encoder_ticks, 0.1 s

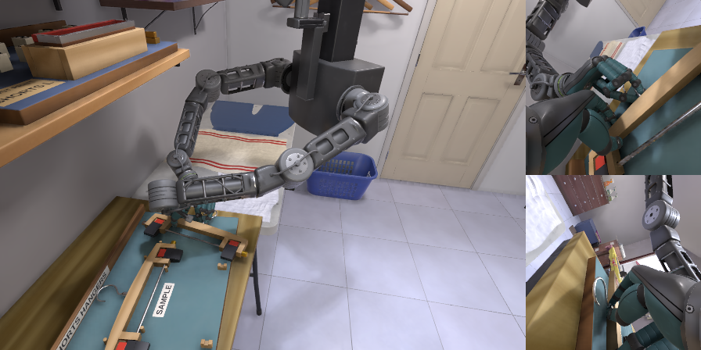R joints 88 12 -123 67 13 38 29, 571 117 840, 36 58 -74, -58 75 31, 0, tips 14 37 124, 16 57 125, 6 45 63, -10 43 56. L joints 68 7 -51 32 89 -94 -125, 643 77 840, 21 -23 -95, 75 66 0, 20, tips 15 -30 124, 22 -65 125, 4 -65 125, -13 -60 121. Torso joints 287. Base. Camera 796 801 1500, -45 -69 -56, -85 52 4
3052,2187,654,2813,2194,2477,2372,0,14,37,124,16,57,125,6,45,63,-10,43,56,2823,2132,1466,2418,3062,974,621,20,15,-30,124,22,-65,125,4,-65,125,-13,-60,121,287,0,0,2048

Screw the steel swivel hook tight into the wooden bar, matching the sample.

3050,2185,654,2811,2194,2477,2372,0,14,40,123,16,54,124,6,44,63,-10,43,55,2823,2132,1464,2418,3060,975,624,5,18,-59,112,21,-48,119,5,-54,121,-13,-60,122,287,0,0,2048
